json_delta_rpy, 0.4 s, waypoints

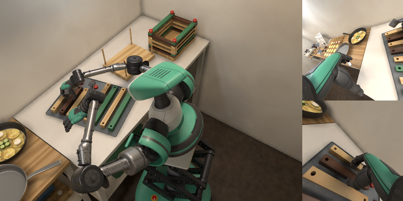R 681 -46 56, 1 -1 -100, 100 0 1, 39, tips 15 20 124, 23 74 125, 6 75 125, -10 40 66, -21 39 59. L 409 198 240, 0 1 -100, -87 -49 0, 96, tips 15 12 123, 21 -106 124, 4 -106 125, -13 -107 122, -28 -104 102. Base. Camera -172 713 1244, 25 -58 -77, -93 -36 -3

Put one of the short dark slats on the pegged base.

{"right": {"position": {"x": 0.0, "y": -0.6, "z": -18.6}, "rotation": {"roll": 0.0, "pitch": 0.1, "yaw": 0.0}, "thumb": {"thumb_x": 0.1, "thumb_y": -0.3, "thumb_z": 0.0}, "index": {"index_x": 0.0, "index_y": 0.1, "index_z": 0.0}, "middle": {"middle_x": 0.0, "middle_y": 0.1, "middle_z": 0.0}, "ring": {"ring_x": -0.2, "ring_y": 0.3, "ring_z": -0.5}, "little": {"little_x": 0.3, "little_y": 0.0, "little_z": -0.4}}, "left": {"position": {"x": 0.0, "y": 0.4, "z": 0.2}}}
